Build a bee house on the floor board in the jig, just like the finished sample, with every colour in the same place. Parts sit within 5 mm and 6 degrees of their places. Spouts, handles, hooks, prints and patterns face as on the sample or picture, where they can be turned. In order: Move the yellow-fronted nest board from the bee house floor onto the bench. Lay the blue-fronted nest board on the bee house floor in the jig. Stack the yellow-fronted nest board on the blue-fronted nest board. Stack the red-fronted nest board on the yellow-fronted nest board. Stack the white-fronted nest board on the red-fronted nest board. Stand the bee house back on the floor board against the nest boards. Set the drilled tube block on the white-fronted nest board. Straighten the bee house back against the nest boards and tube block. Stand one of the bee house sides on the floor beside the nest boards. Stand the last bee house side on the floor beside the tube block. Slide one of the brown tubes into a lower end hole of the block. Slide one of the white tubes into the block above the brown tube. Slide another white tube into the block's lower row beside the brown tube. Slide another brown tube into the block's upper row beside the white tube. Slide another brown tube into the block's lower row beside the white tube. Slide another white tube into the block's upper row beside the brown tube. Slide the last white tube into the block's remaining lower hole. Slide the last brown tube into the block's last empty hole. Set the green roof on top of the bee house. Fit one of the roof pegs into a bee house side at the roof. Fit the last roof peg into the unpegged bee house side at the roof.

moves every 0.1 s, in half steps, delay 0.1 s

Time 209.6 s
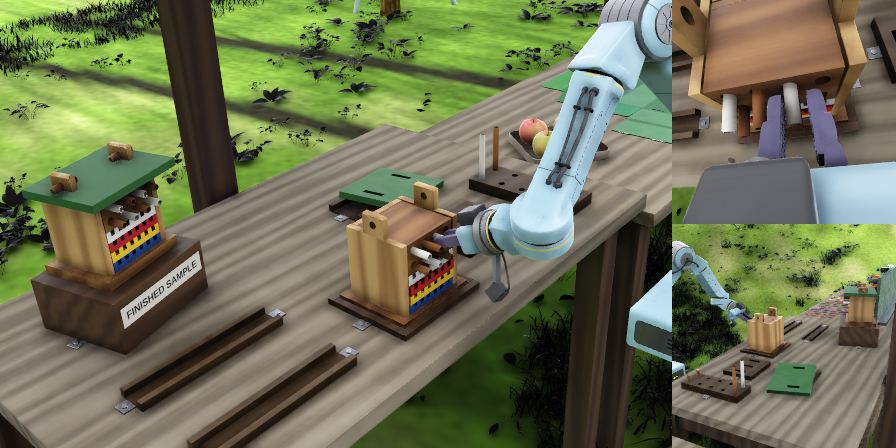C528 R527660530436543563570500571019e604582538

hold
R498500500
R498500498
hold
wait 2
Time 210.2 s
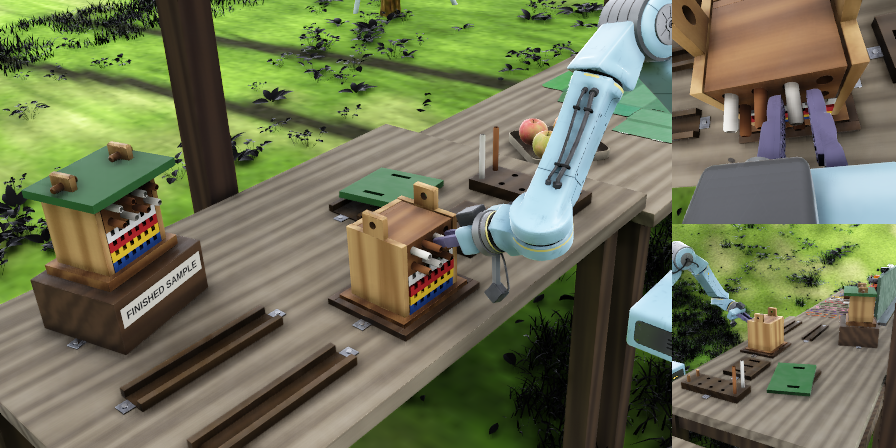C528 R527660530436543563570500571019e604582538

R505500495
R515500486
R529498471
R541498462
R552498468498500498500
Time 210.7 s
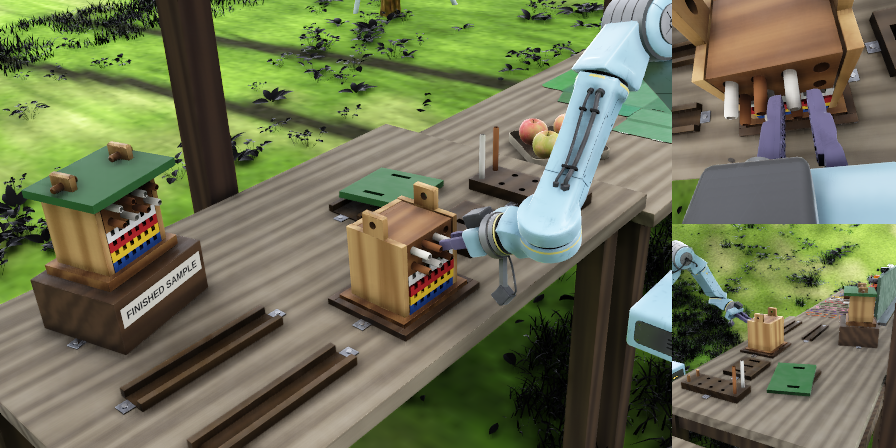C528 R530660526436543563570500571019e605581536

R555496485493500493500
R551492525486502485500
R544490564479502478500e548458573
R535490591474500473500
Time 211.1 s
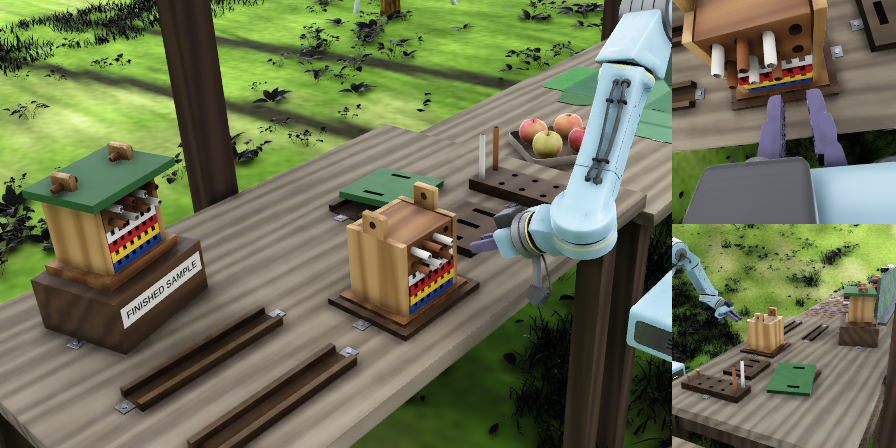C528 R541659524438550561570500571019e611576538

R530488598474500473500
R523488601474500473500
R521490605473500471500
R517490602472500473500
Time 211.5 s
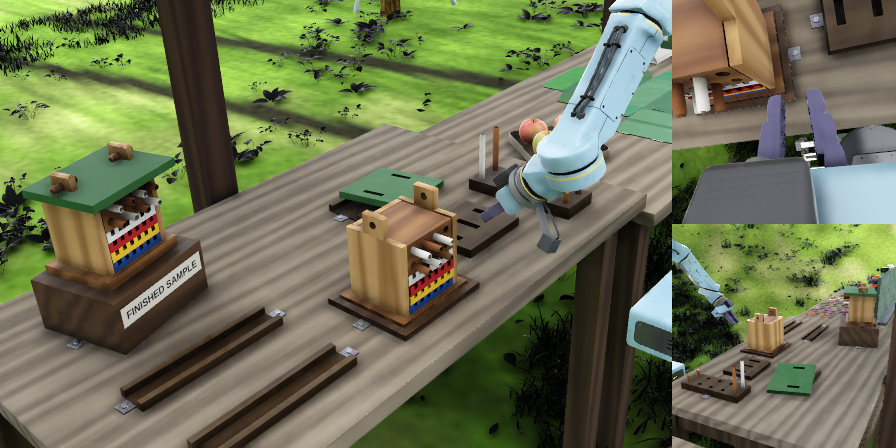C528 R548656545450571549570500571019e626567555

R515488600472500473500
R517490602472500473500
R516490606472500473500e523504569
R517492604473500471500
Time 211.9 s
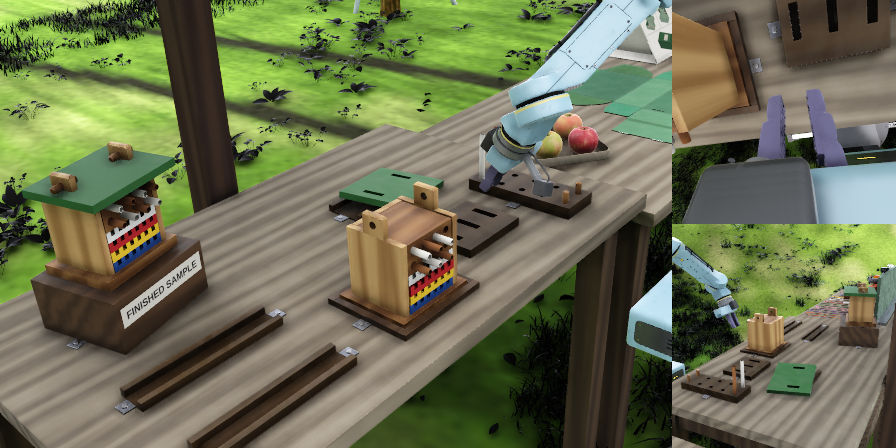C528 R552654568467589532570500571019e636564567

R519494603473500471500
R519494603472500473500
R521494605474500473500
R519498605474498473500
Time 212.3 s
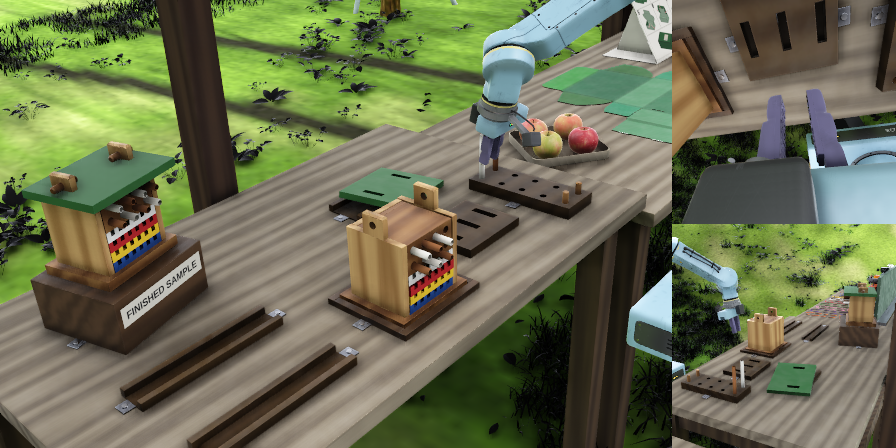C528 R556652591487598513571500571019e638568583

R519500605473498471500
R519502605474500473500e476556583
R517506604474500473500e470562578
R516510606474500473500e457570572
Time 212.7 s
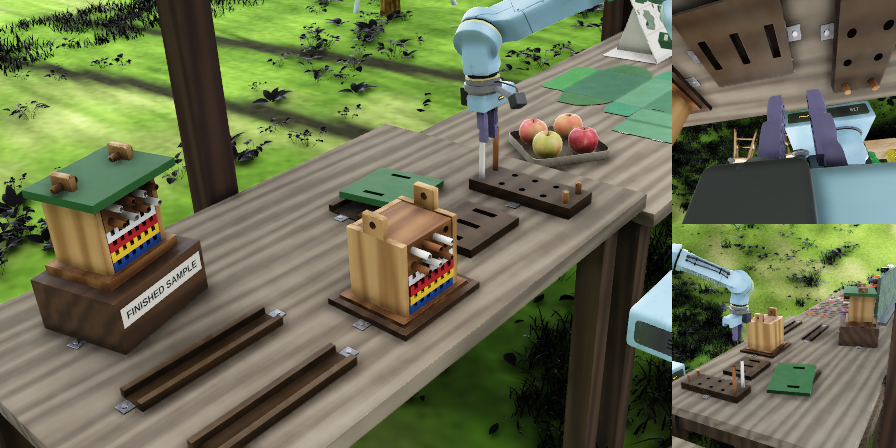C528 R561652613507599492571500571019e634577601

R509516601476498474500
R506522584479498478500
R503528563485500483500
R502524537492500488500
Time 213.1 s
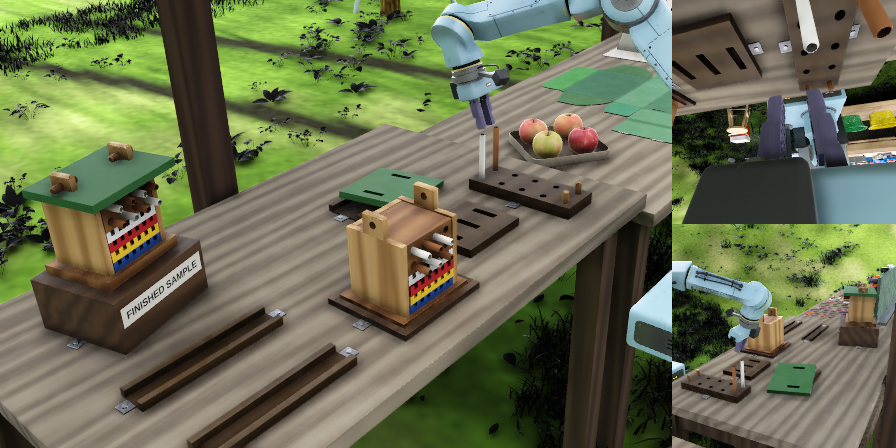C528 R564655635525593474571500571019e624593614

R501518516497498495500
R499508504
R500504502500500500500
hold
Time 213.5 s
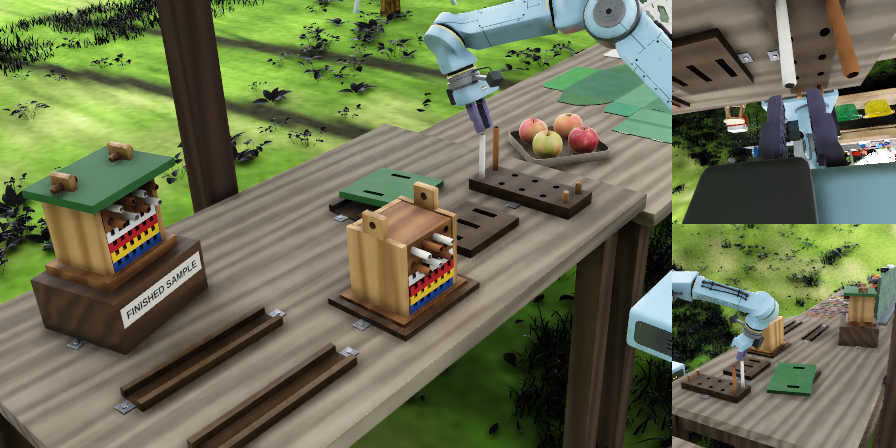C528 R564659640530591470570500571019e620599617

hold
R500504500
R500508500500500498500
R500516500
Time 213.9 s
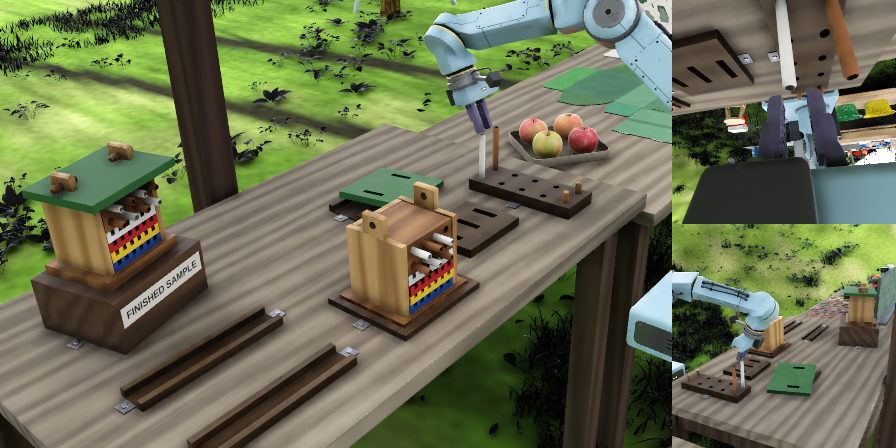C528 R564659640530591470570500571019e620599618

R498524500
R500528502
R500526500
R500518500
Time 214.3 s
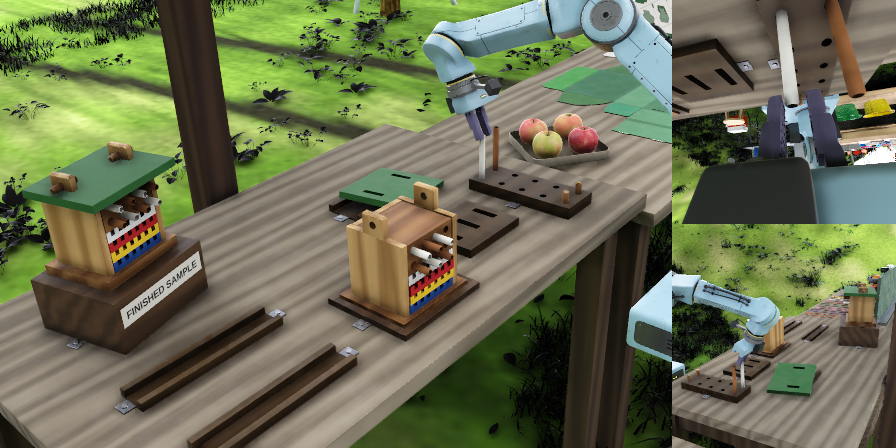C528 R564664640531590470570499571019e620601619

R500512500
hold
hold
hold
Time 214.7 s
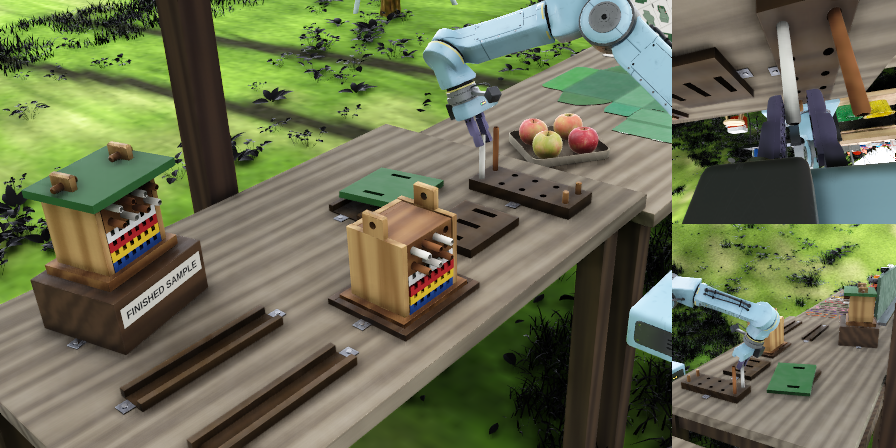C528 R564667640531590470570500571019e619602619

R500500500500500500490
hold
hold
hold
hold
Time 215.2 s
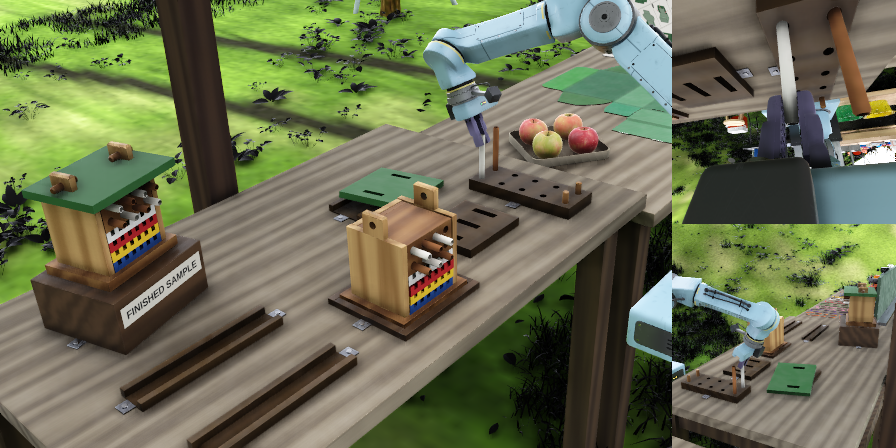C528 R564667640531590470570500571011e619602619

R500500500500500500497
hold
hold
R500494500
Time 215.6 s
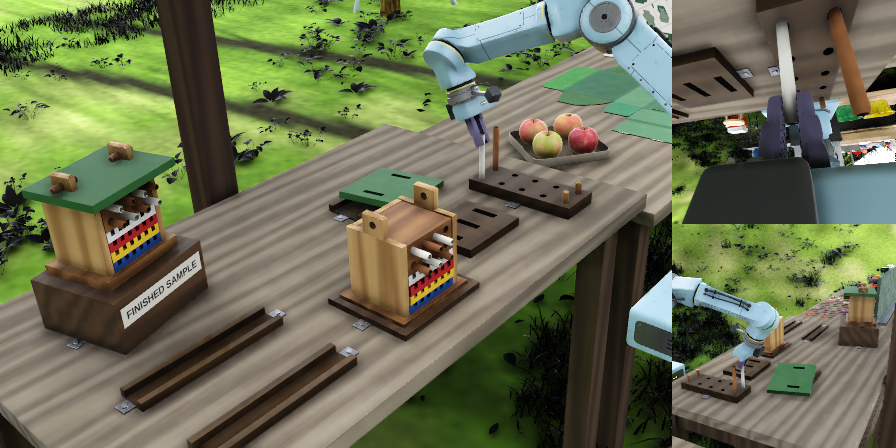C528 R564667640531590470570499571011e619602619

R500486500
R500468502
R500452498
R499440482504500503500
